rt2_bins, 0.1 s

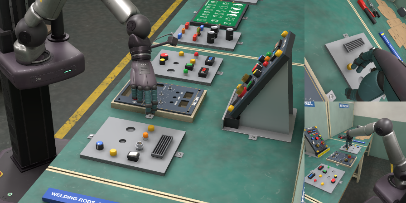R 645 130 72, -2 0 -100, 91 -41 -2, 43, tips 14 18 125, 24 76 125, 6 76 125, -10 40 66, -21 39 60. Base. Camera 1744 -600 870, -71 48 -51, 56 83 0

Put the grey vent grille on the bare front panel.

0 142 124 129 129 127 156 140 128 128 128 128 128 128 128 128 128 128 128 128 128 128 128 128 128 128
